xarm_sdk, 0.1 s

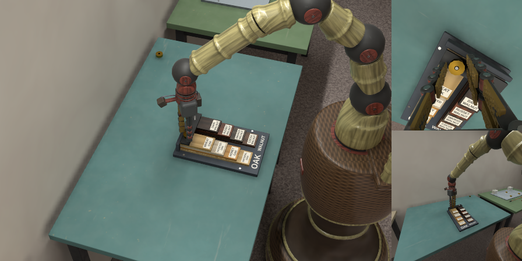R 620 12 88, 0 0 -100, 26 -97 0, 36. Base. Camera 579 1215 1487, 1 -65 -76, -100 0 -1
arm.set_servo_cartesian([620.4, 11.7, 88.3, -180.0, 0.0, 15.1])
arm.set_gripper_position(235)
base.move(0.0, 0.0, 0.0)

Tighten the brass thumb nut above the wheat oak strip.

arm.set_servo_cartesian([620.4, 11.6, 87.6, -180.0, 0.1, 16.6])
arm.set_gripper_position(277)
